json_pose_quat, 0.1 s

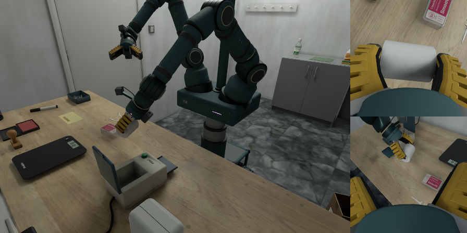R 479 -217 315, 63 68 -36, 73 -68 0, 87. L 643 -10 128, 20 -58 -79, -93 -36 2, 65. Camera 1019 594 511, -64 -61 -46, -69 73 0
{"right": {"position": [0.479, -0.217, 0.315], "rotation": [0.225, -0.755, -0.332, -0.519], "gripper": 0.087}, "left": {"position": [0.643, -0.010, 0.128], "rotation": [0.191, 0.781, -0.535, 0.259], "gripper": 0.065}}

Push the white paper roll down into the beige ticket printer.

{"left": {"position": [0.649, 0.006, 0.138], "rotation": [0.181, 0.822, -0.464, 0.277], "gripper": 0.055}}
